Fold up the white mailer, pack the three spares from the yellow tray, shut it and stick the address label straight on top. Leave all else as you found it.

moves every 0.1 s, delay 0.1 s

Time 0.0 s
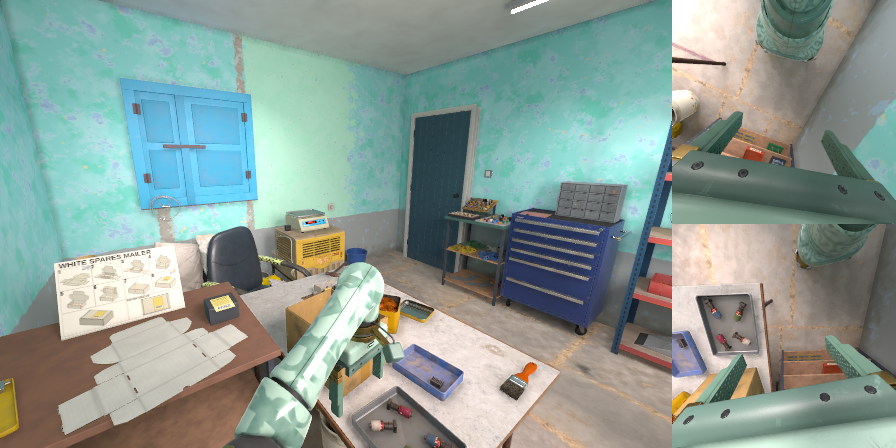C513 R509607366500600500432500427110e476581308 L440617280500600501432500427110e392568226 E454513

hold
E510508
E535528
E568555
E599579
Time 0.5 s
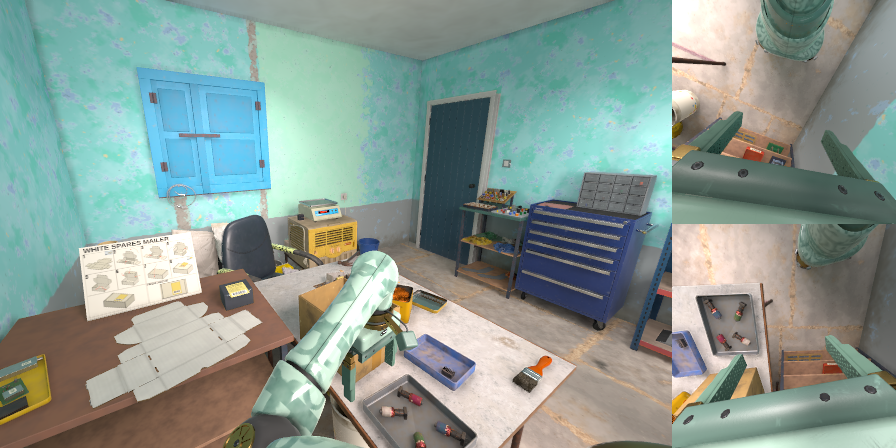C519 R525606365500600500423500436110e485579311 L446615287500600501424500436110e392566239 E461519

E616592
E614591
E594575
E560548
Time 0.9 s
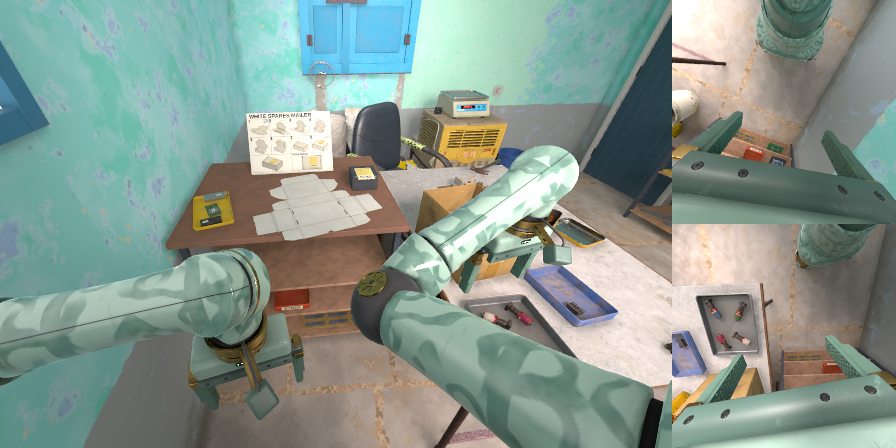C540 R583599340500600500402500478110e523573311 L477609307500600501402500478110e407560290 E488541

hold
hold
hold
hold
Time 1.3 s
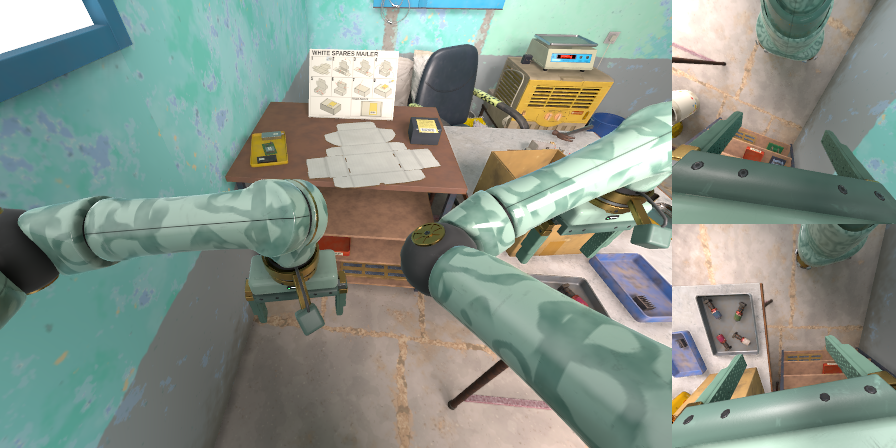C545 R593598332500600500401500489110e531571309 L485608310500600501401500488110e413559301 E494546

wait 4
B501500500
B503500499
R500500500 L500500500 B504500498
B505500498
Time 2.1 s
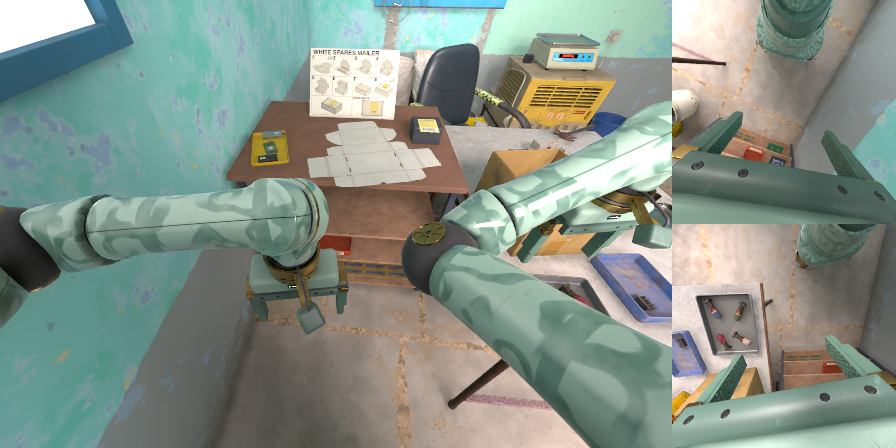C545 R593598332500600500401500489110e531571309 L485608310500600501401500488110e413559301 E494546

B506500498
B507500498
B508500498
B509500497
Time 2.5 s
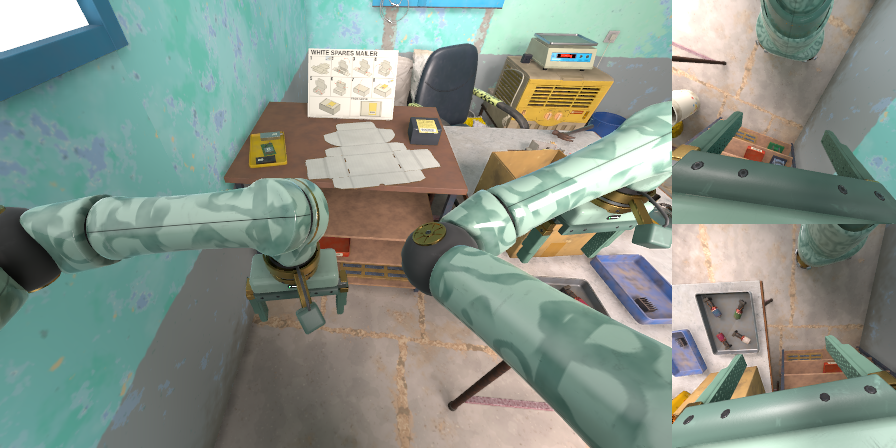C545 R593598332500600500401500489110e531571310 L485608310500600501401500488110e413559301 E494546

B511500496
B512500496
B512501496
B513501496
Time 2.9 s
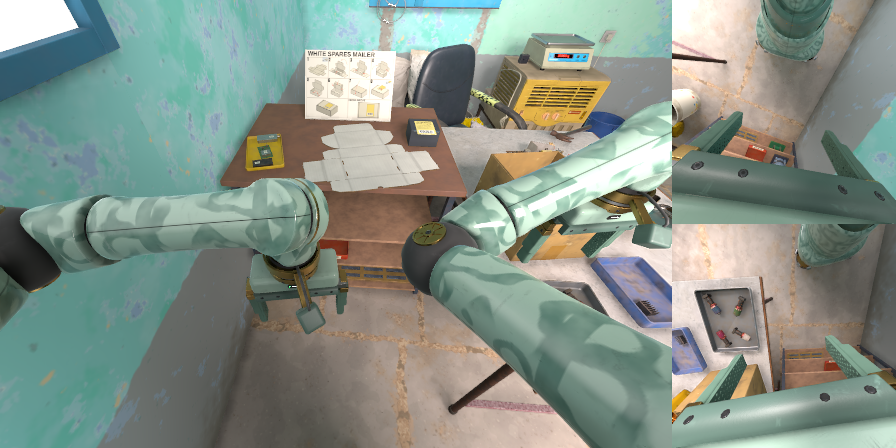C545 R593598332500600500401500489110e531571310 L485608310500600501401500488110e413559301 E494546

B514500495
B515500495
B516500495
B518500494
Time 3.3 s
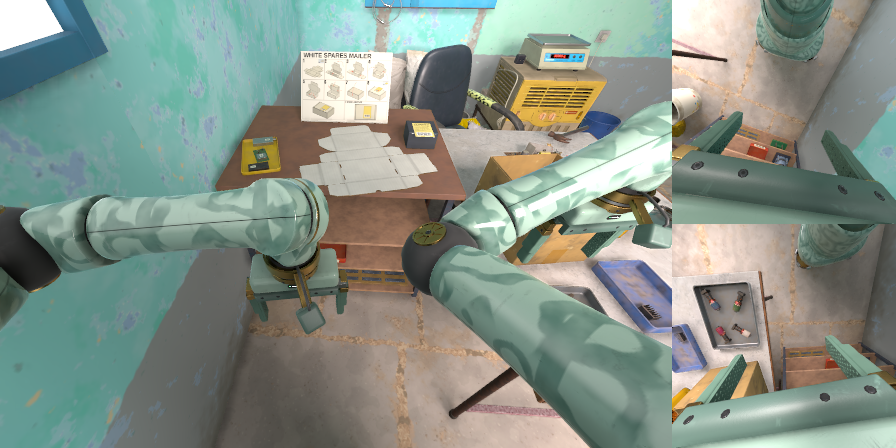C545 R593598332500600500401500489110e531571310 L485608310500600501401500488110e413559302 E494546

B518500494
B519500494
B520500494
B521500493
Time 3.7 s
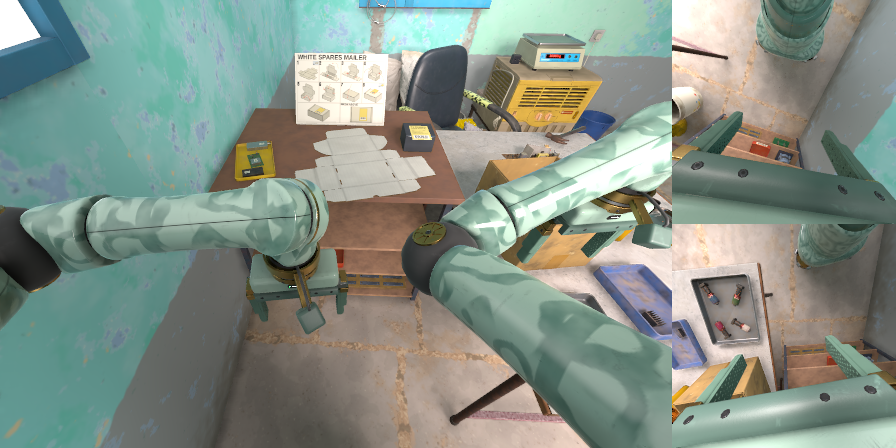C545 R593598332500600500401500489110e531571310 L485608310500600501401500488110e413559302 E494546

B521501493
B522501493
B523500492
B524500492
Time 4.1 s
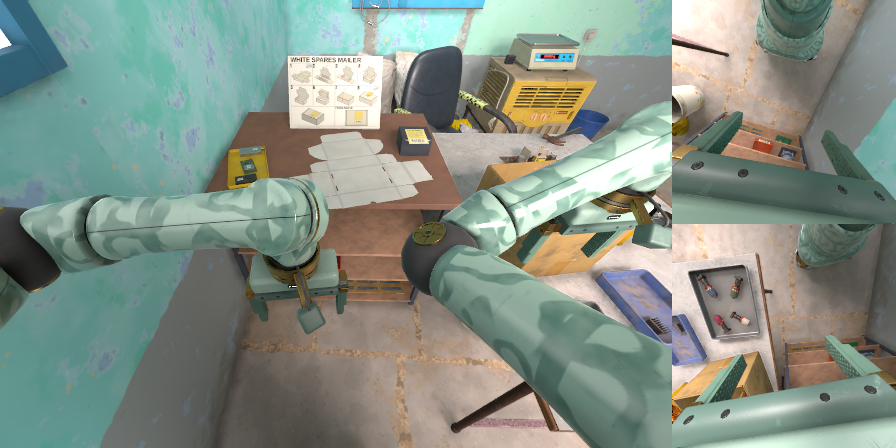C545 R593598332500600500401500489110e531571310 L485608310500600501401500488110e414559302 E494546

B524500492
B525500492
B525500492
B526500491
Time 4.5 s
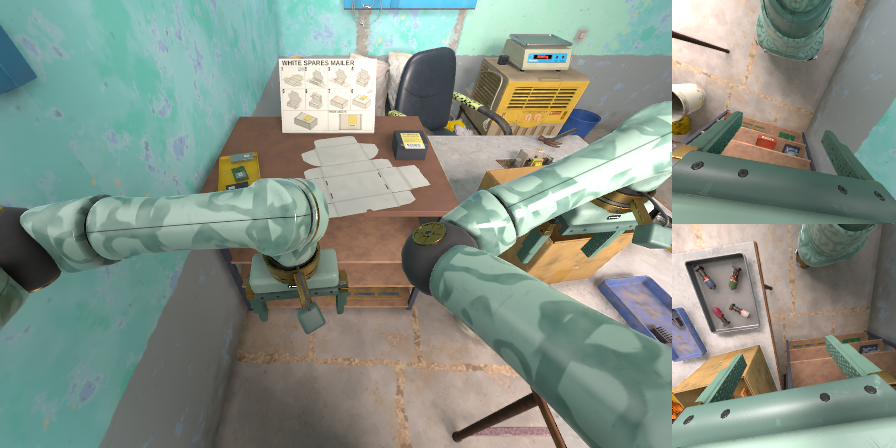C545 R593598332500600500401500489110e531571310 L485608310500600501401500488110e414559302 E494546

B527500491
B527501491
B527501491
B527500491
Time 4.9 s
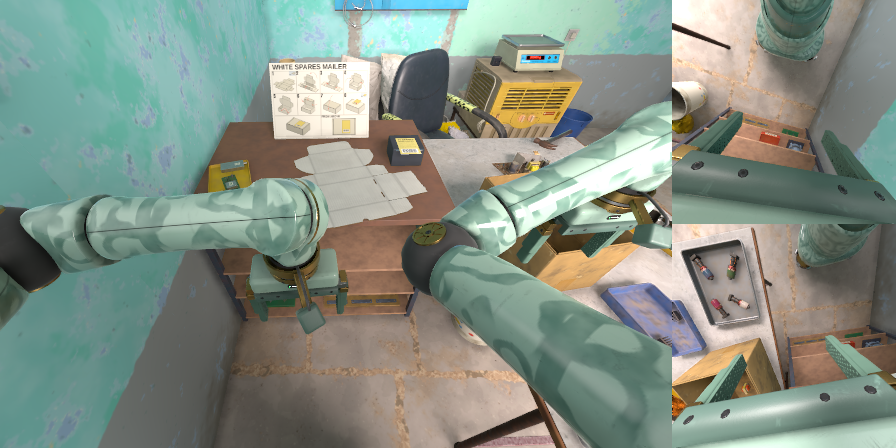C545 R593598332500600500401500489110e531571310 L485608310500600501401500488110e413559302 E494546

B528500491
B528500491
B529500490
B529500490
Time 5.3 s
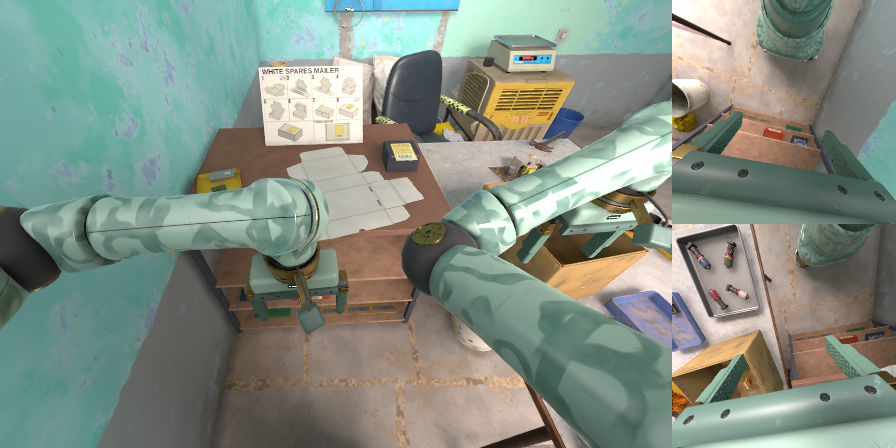C545 R593598332500600500401500489110e531571310 L485608310500600501401500488110e414559302 E494546

B529500491
B529500491
B529501490
B529501490
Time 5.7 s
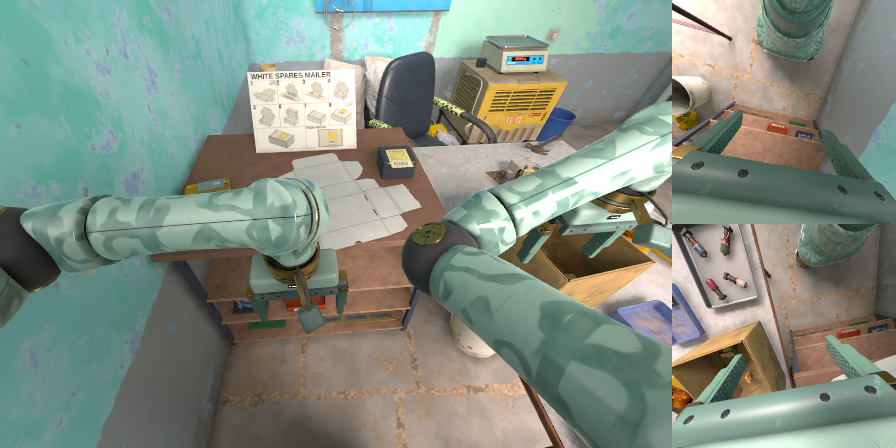C545 R593598332500600500401500489110e531571311 L485608310500600501401500488110e413559303 E494546

B529500491
B529500491
B529500490
B529500490
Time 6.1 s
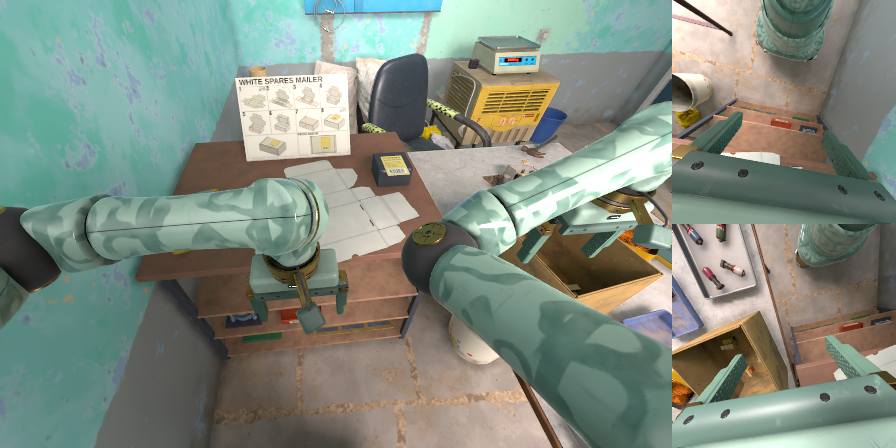C545 R593598332500600500401500489110e531571310 L485608310500600501401500488110e413559302 E494546

B529500490
B528500491
B528500491
B528501491
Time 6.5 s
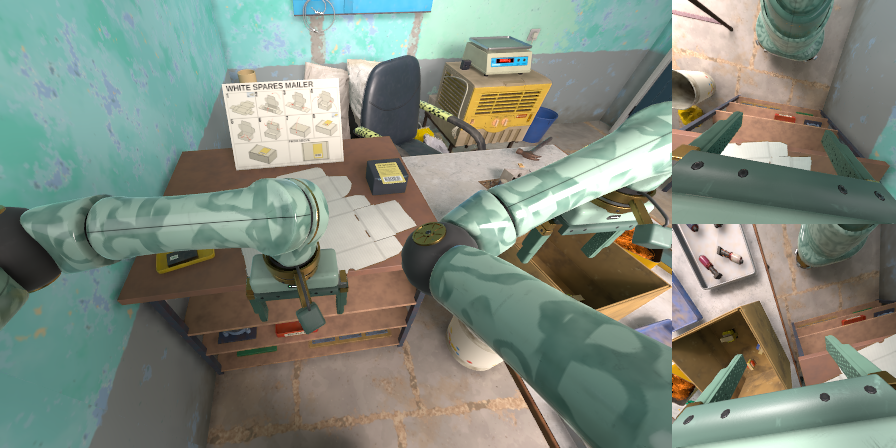C545 R593598332500600500401500489110e531571310 L485608310500600501401500488110e414559302 E494546

B528501491
B527500491
B526500491
B527500491
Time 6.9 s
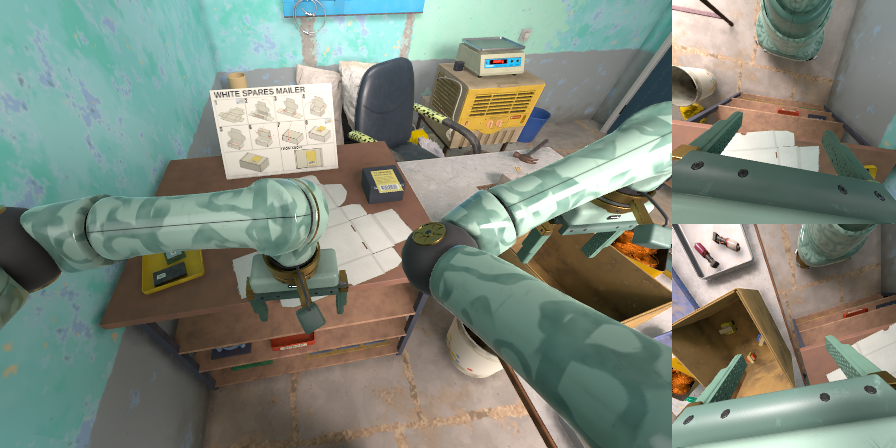C545 R594598332500600500401500489110e531571310 L485608310500600501401500488110e414559302 E494546

B526500491
B525500492
R500499499 B524500492
B524500492
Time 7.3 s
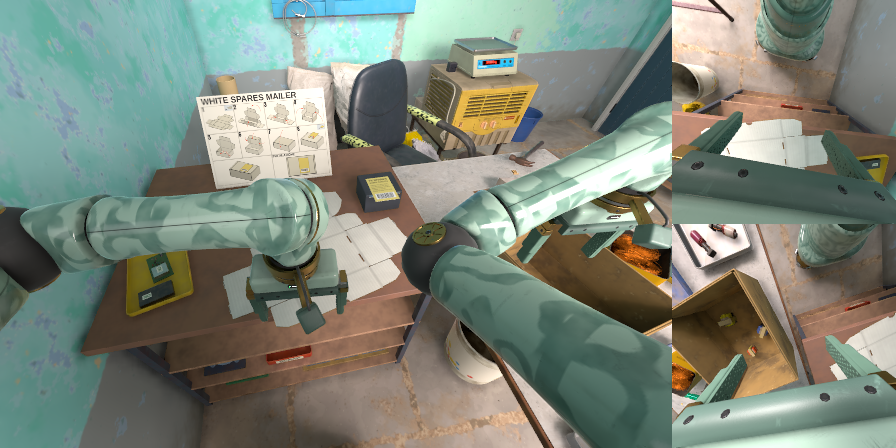C545 R593598332500600500401500489110e531571310 L485608310500600501401500488110e414559302 E494546

B523501492
B522501493
B522500493
B522500493
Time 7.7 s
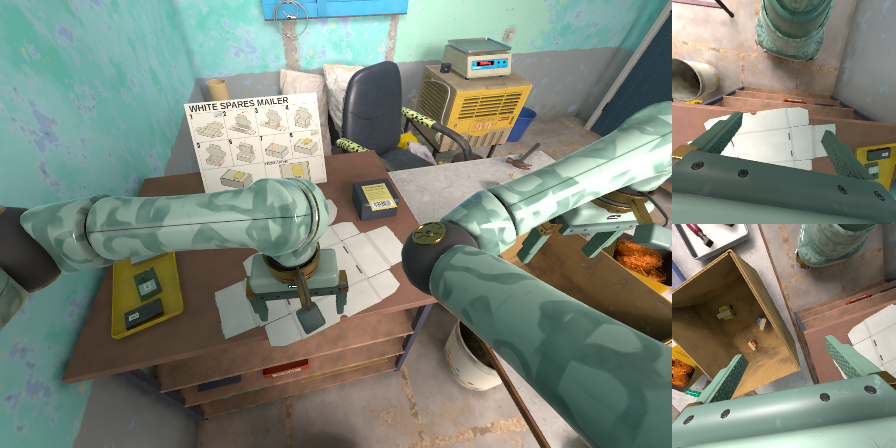C545 R593598332500600500401500489110e531571310 L485608310500600501401500488110e414559302 E494546

B520500493
B519500494
B518500494
B518500494
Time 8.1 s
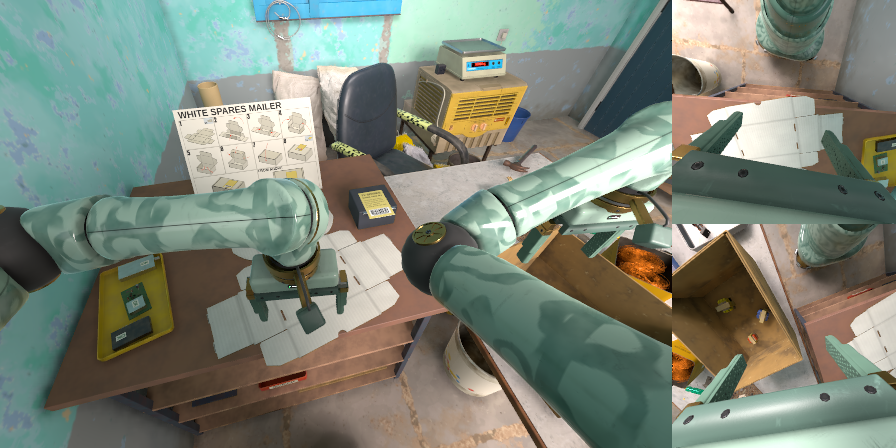C545 R593598332500600500401500489110e531571310 L485608310500600501401500488110e413559302 E494546

B517500495
B516501495
B515501495
B514500495
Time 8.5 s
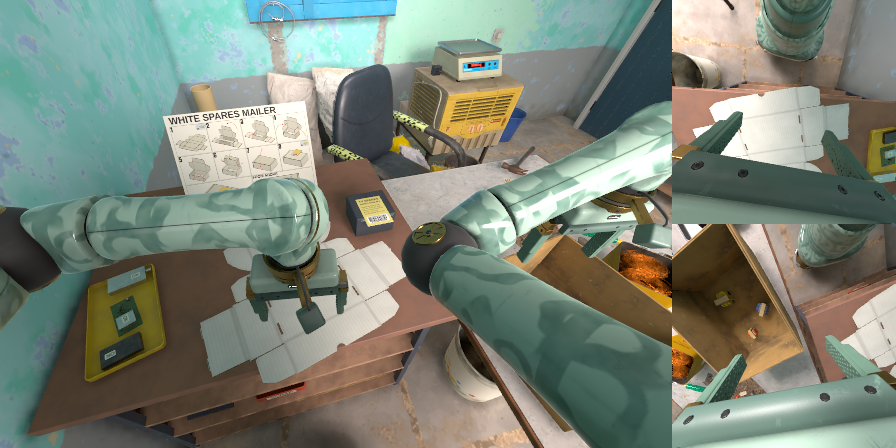C545 R593598332500600500401500489110e531571310 L485608310500600501401500488110e413559301 E494546

B512500496
B511500496
B511500496
B510500497
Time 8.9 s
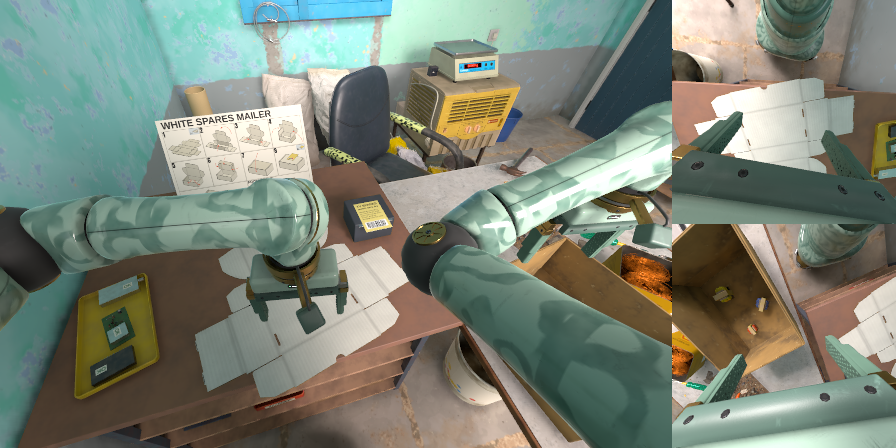C545 R593598332500600500401500489110e531571310 L485608310500600501401500488110e413559301 E494546

B509500497
B508500498
B506500498
B505500498
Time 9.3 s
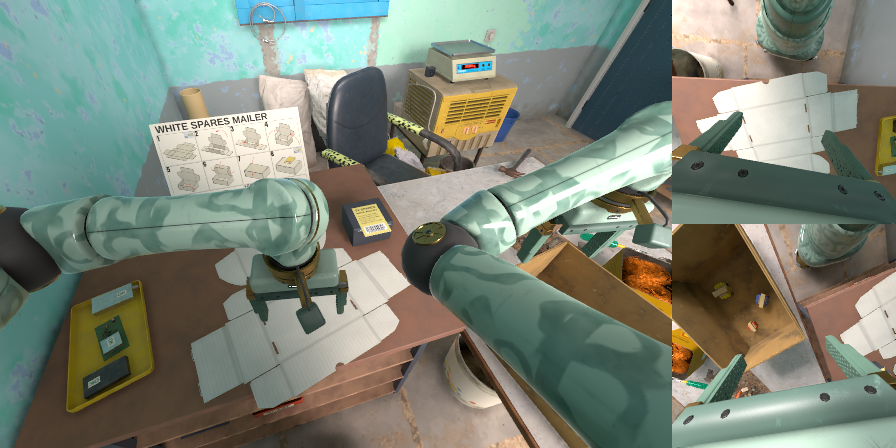C545 R593598332500600500401500489110e531571309 L485608310500600501401500488110e413559301 E494546

B504500498
B503500499
B502500500
hold
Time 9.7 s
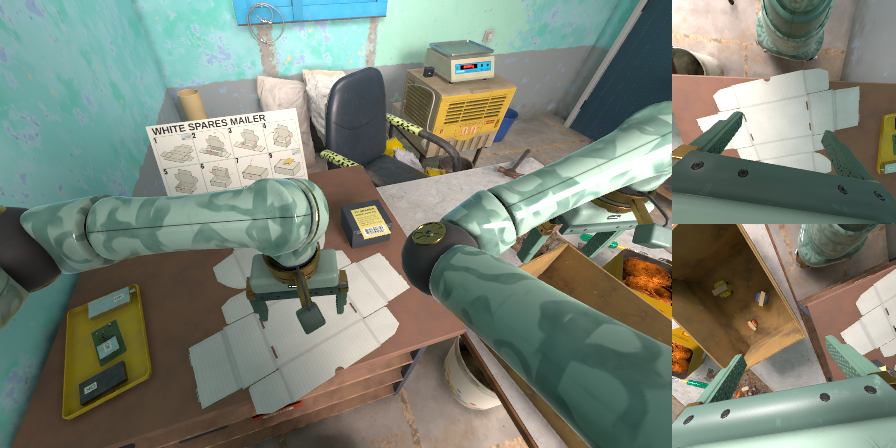C545 R593598332500600500401500489110e531571309 L485608310500600501401500488110e413559301 E494546

hold
hold
E506504
E526518
E553537
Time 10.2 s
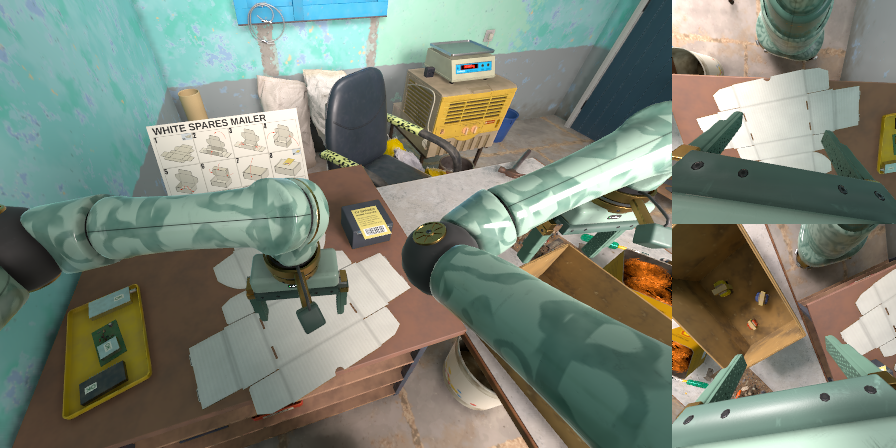C546 R595598331500600500400500490110e532571309 L486608310500600501401500490110e414559302 E495546

E571550
E568547
E546532
hold
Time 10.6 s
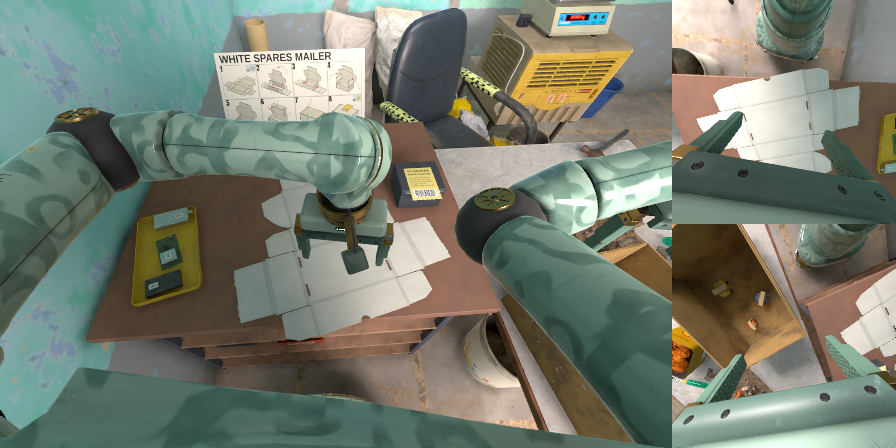C557 R617595304500600500401500517110e550569300 L507605314500600501401500517110e435556325 E511557

hold
hold
hold
hold
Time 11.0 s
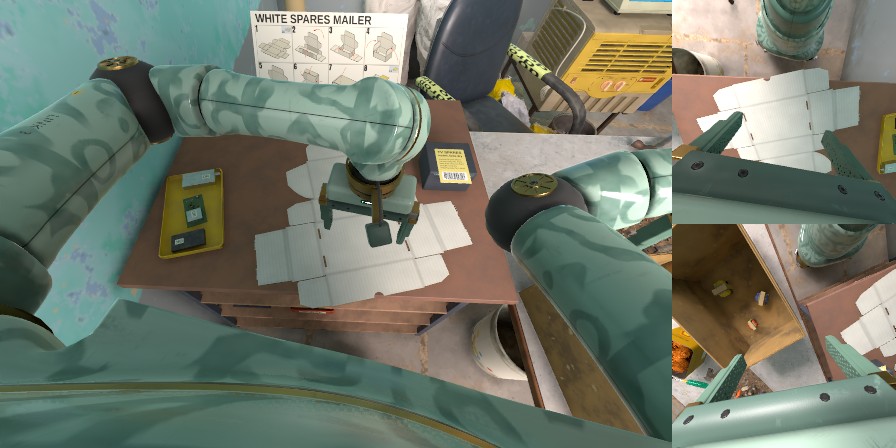C559 R620595298500600500402500522110e553568297 L510605314500600501402500522110e440556328 E513559

hold
B500499501
B500491510
B500479524
B500470536
B500467540
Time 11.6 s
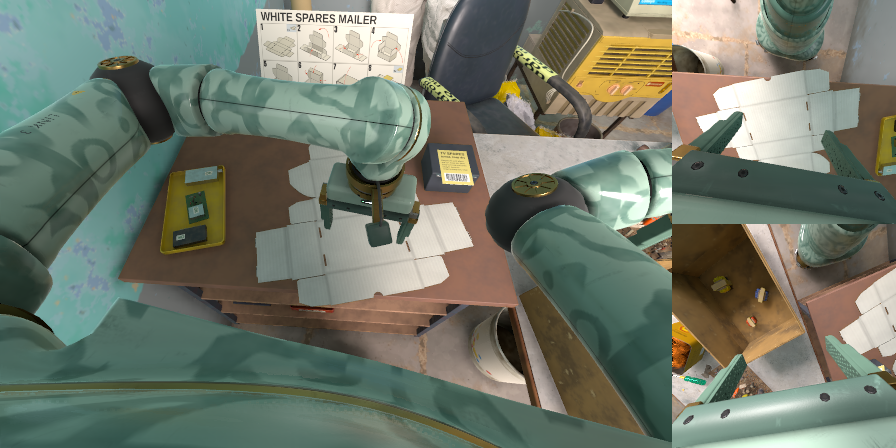C559 R620595298501600500402501522110e555568298 L511605314501600501402500522110e441556327 E513559

B500471534
B500481521
hold
hold
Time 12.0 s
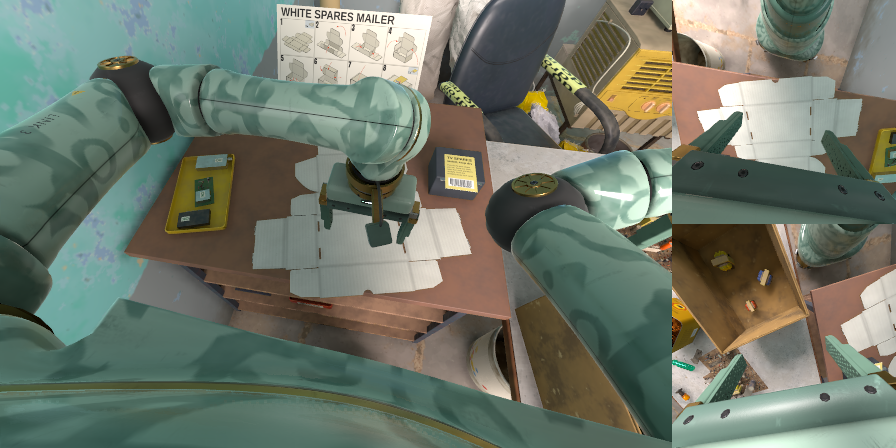C559 R620595298500600500402500522110e552568297 L510605314500600501402500522110e439556328 E513559

hold
hold
hold
hold
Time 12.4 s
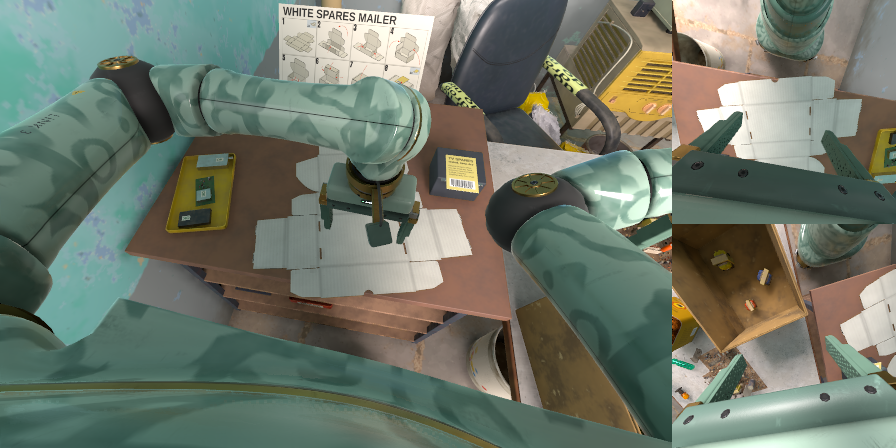C559 R620595298500600500402500522110e553568297 L510605314500600501402500522110e440556328 E513559

hold
hold
Le501515496
Le502531491
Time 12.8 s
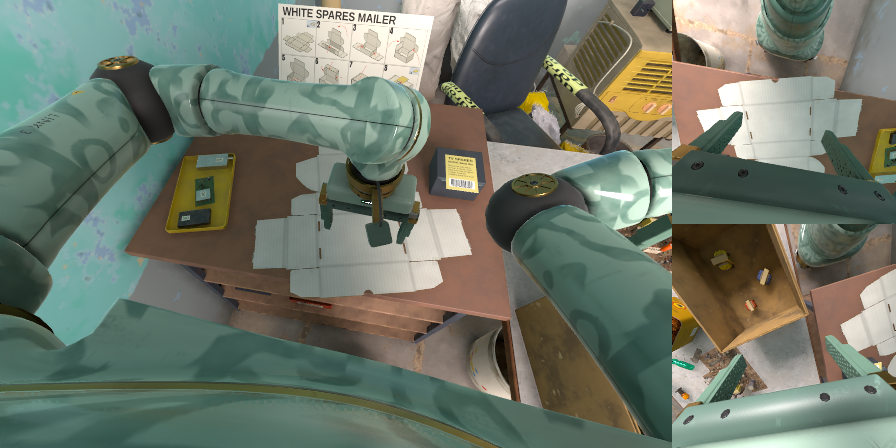C559 R620595298500600500402500522110e553568297 L510605314500600501402500522110e440558328 E513559

L500500499e504536488
Le506534487
Le507531486
Le508527486
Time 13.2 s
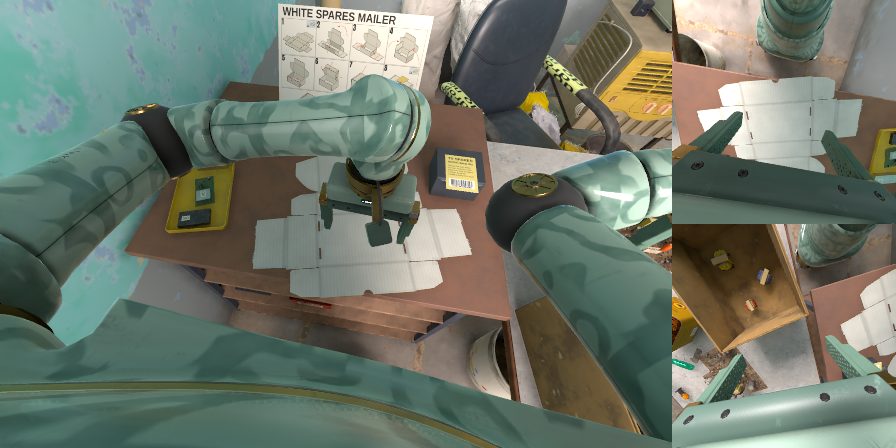C559 R620595298500600500402500522110e553568297 L510605313500600500402500522110e442573322 E513559

Le508523487
L500500500e507518489
Le504510493
hold
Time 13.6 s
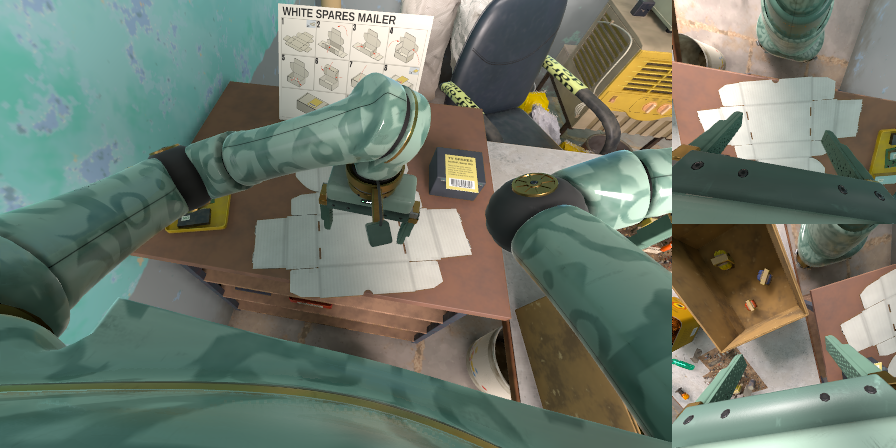C559 R620595298500600500402500522110e553568297 L510605314500600500402500522110e445581317 E513559

hold
R500500500500500500460 L488505498501496500460
R500500500500500500460 L475512497501492500460e471503499
R499499499500500500460 L462520496500489500460e457505495
